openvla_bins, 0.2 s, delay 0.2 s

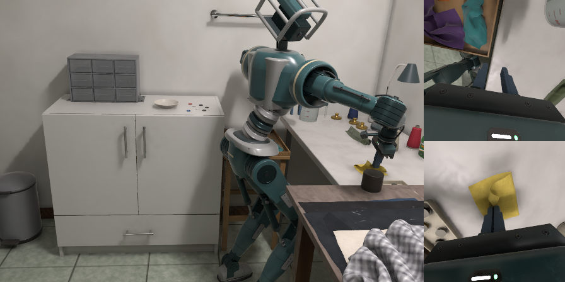R 669 95 1580, -5 81 59, -3 -59 81, 2. L 445 -152 2070, -3 94 34, 100 0 7, 29. Base. Camera 1416, 4 -94 -35

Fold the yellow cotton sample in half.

127 121 129 142 126 127 0 128 128 128 128 128 128 67 128 128 128
